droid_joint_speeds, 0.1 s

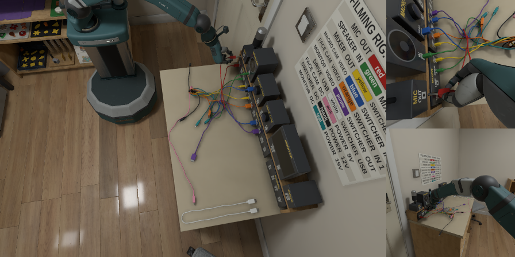R joints -63 49 66 31 112, 383 703 117, -21 82 -53, 71 -24 -67, 1, tips 13 36 124, 17 58 125, 7 45 63. Torso joints 506. Base. Camera 1084 373 996, -37 9 -92, 15 99 4

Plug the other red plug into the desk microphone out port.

[-0.01, 0.12, -0.29, 0.29, 0.00, 1.00, 0.000, 0.000, 0.000, 0.000, 0.000, 0.000, 0.000, 0.000, 0.000, 0.000, 0.000, 0.000, 0.00]
